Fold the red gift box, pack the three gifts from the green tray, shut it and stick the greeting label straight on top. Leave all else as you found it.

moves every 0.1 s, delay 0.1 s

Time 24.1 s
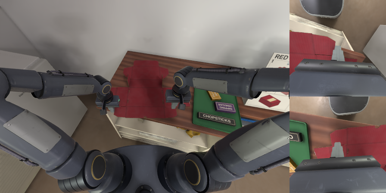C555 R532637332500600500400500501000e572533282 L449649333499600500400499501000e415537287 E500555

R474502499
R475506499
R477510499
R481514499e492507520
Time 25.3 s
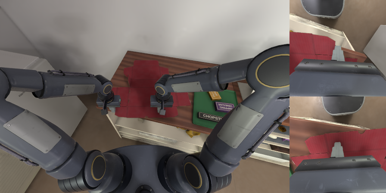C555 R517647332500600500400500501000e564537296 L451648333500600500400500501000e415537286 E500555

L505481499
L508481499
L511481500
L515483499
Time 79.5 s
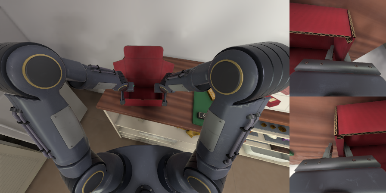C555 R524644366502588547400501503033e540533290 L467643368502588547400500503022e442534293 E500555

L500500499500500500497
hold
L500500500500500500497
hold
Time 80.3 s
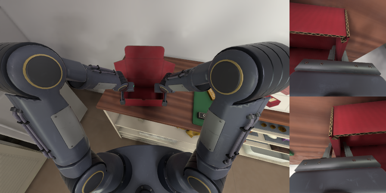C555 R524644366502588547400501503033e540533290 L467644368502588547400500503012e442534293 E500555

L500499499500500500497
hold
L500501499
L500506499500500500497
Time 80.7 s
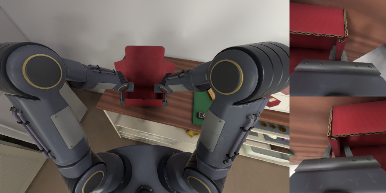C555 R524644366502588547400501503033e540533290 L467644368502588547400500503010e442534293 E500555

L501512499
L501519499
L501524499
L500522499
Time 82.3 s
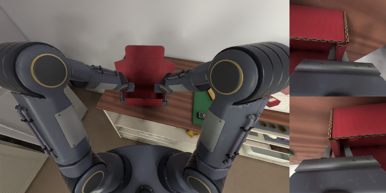C555 R524644366502588547400501503033e540533290 L468645368501588547400500503014e444535295 E500555

L500513497
L499514496
L499515497
hold
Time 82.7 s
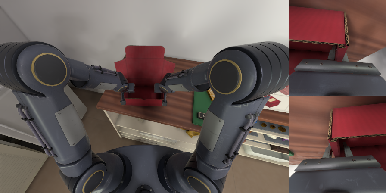C555 R524645366502588547400501503033e540533291 L467647368502589545400501503014e442535296 E500555

hold
hold
L504513499
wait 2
L504508499505502499504
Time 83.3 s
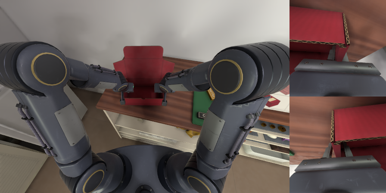C555 R523644366502588547400501503033e540533291 L466647368500590544400500501014e442535297 E500555

L503502499
L502496499
L497492500507501500519
L498492500
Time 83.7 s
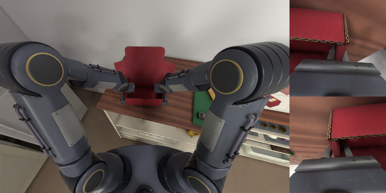C555 R524644366502588547400501503033e541533290 L467645367502589545400501503025e442534294 E500555

L500494501504500500500
hold
hold
hold
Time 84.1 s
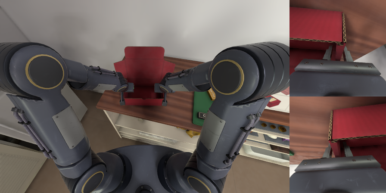C555 R524644366502588547400501503033e540533290 L467644367502588548400501503033e443534293 E500555

R499480491499500500511 L500479491499500500500
R500460482497499500500 L499459482497500501500
R502451477496498501500 L496450477495501501500
R509456478495496500530 L491455480493503502500
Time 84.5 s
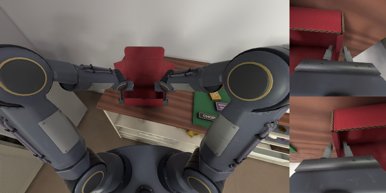C555 R524636362502589545400501502042e548530284 L467636364501588547400500503033e437531286 E500555

R521468480494491498500 L480466487492508503500
R533482482492487497500 L470477494492513505500
R540494484491484497500 L464485499491515506500
R542499486491483497500 L464487500491516506500
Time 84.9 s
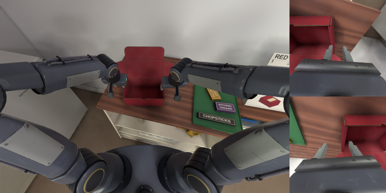C555 R532622354499593538401503490072e564529272 L459621359502593537401496514033e426530276 E500555

R542501487492484496500 L467488500492516506500
R542501487492484496500 L469488500493517505500
R542501487492483496500 L472487500493517504500
R541501487492484496500 L476487501493517504500
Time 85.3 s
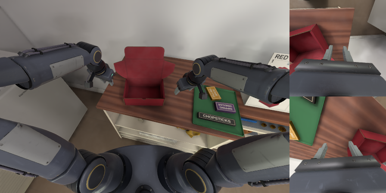C555 R552622348495597523407504463072e572530266 L443615359502597524409492540033e421531274 E500555

R542501487492484496500 L477487501493517504500
R543501487492483496500 L478487500494517504500
R542501487493483496500 L477486500494517504500
R543501486493483496500 L478486500494516503500
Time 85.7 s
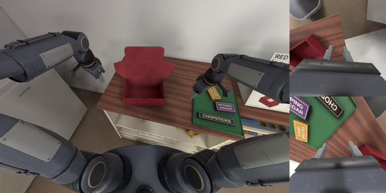C555 R570623343496599511419503442072e573531266 L434609359501599514422492562033e420532276 E500555

R541503488493483496500 L486491500496510502500
R539505491495483497500
R536507494497482498500
R535509495498482498500
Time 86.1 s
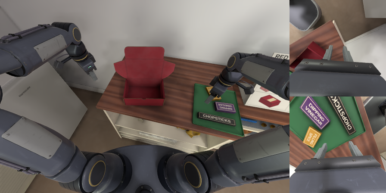C555 R587624339499600502436501423072e574531269 L429606360500600509431493572033e420532278 E500555

R533511497499482498500
R531512498499481499500
R530512499500481500500
R529512499501482500500
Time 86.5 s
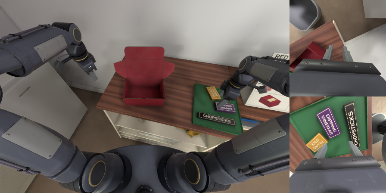C555 R601629338500600500459499409072e575533275 L429606360500600509430493572033e420532278 E500555

R530512498500482499500
R528511499500483499500
R517507499500489500500
hold
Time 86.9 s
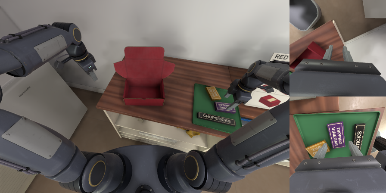C555 R611634338500600500481500402072e577535280 L429606360500600509430493572033e420532278 E500555

R500499499
hold
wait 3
R498498499 L499499499
hold
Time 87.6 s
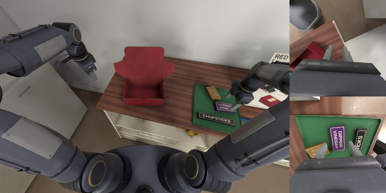C555 R613635338500600500484500401072e578535280 L429606360500600509430493572033e420532278 E500555

hold
hold
R501515498
R502529497
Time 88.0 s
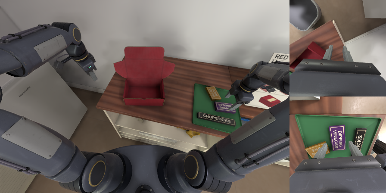C555 R613634338500600500484500401072e578535280 L429606360500600509430493572033e420532278 E500555

R502531497e502506518
R501523499501499499500
R500513499
hold
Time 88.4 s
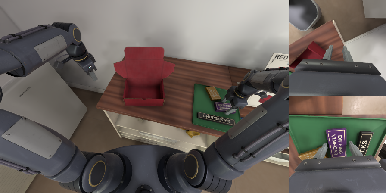C555 R613647337500600500485500401072e579538287 L429607360500600509430493572033e420532278 E500555

hold
R499499499500501500497
hold
hold
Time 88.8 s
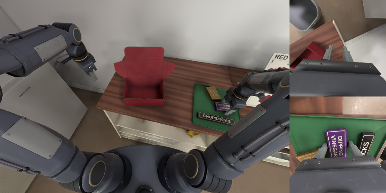C555 R613647337500600500484500401072e579538287 L429606360500600509430493572033e420532278 E500555

hold
hold
R500499500500500500497
hold
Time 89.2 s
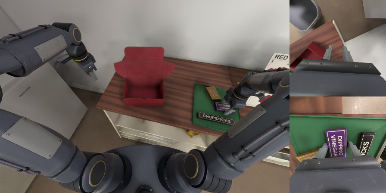C555 R613647337500600500484500401069e579538287 L429606360500600509430493572033e420532278 E500555

R500499499500500500497
hold
R500499499500500500497
hold
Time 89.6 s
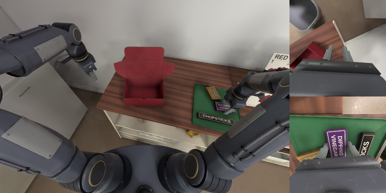C555 R613647337500600500484500401063e579538287 L429606360500600509430493572033e420532278 E500555

R499500499500500500497
hold
R499499499500500500497
hold
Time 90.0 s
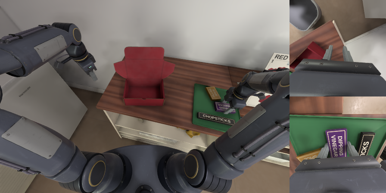C555 R613647337500600500484500401057e579538287 L429607360500600509430493572033e420532278 E500555

hold
R500496499
R498478499501501500500
R494460500501504500500
R485461500500510500500
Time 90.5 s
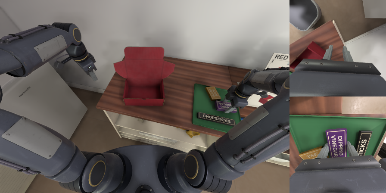C555 R612639337500600501482501402057e577536282 L429606360500600509430493572033e420532278 E500555

R476474499500516500500
R472486499500518500500
R473490500500518500500
R473493500500519501500
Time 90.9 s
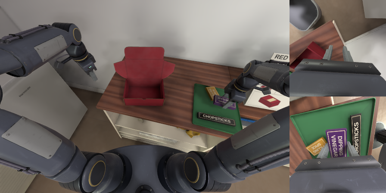C555 R602631337501600501458501409057e574533275 L429607360500600509430493572033e420532278 E500555

R473493499500519501500
R473493499500518500500
R472493500500519500500
R472494500500519501500
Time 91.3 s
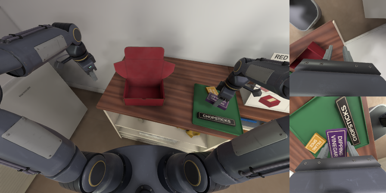C555 R590628337501600500435501424057e573531271 L429606360500600509430493572033e420532278 E500555

R473494499500519501500
R473493499500519500500
R473493500500518500500
R472493500500519501500
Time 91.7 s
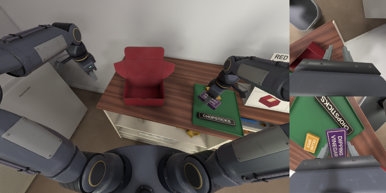C555 R579626337501600500417501445057e572531268 L429606360500600509430493572033e420532278 E500555

R473493500500519501500
R473493499500518500500
R471493500500518500500
R467493502500519500500
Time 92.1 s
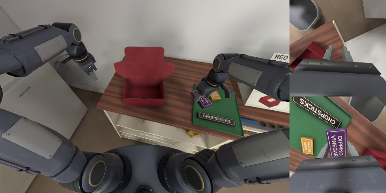C555 R568624337501600500406501466057e572530267 L429607360500600509430493572033e420532278 E500555

R463494504500518501500
R456496508500515501500
R451498512500510500500
R448499516500506500500
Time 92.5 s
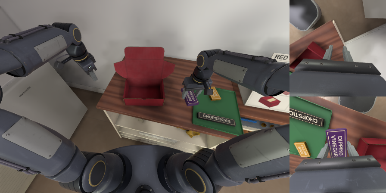C555 R552622340500600500401500489057e569530270 L429606360500600509430493572033e420532278 E500555

R449499517500504500500e473500525
R450500517e470501525
R450500517501502501500
R449500517501503501500
